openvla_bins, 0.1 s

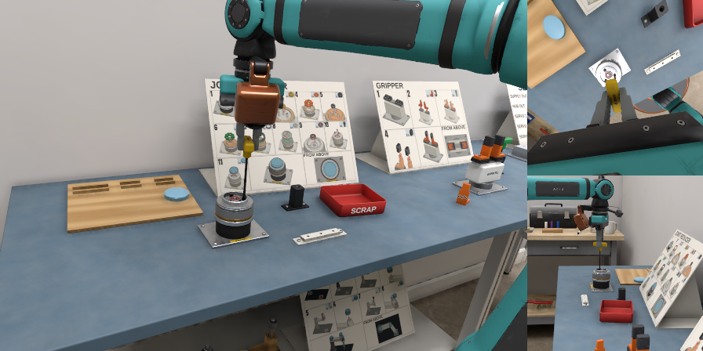R -30 -61 718, -8 93 37, 99 2 16, 17. Camera 1258, 8 -93 -37

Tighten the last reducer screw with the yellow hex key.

128 128 128 127 135 131 20
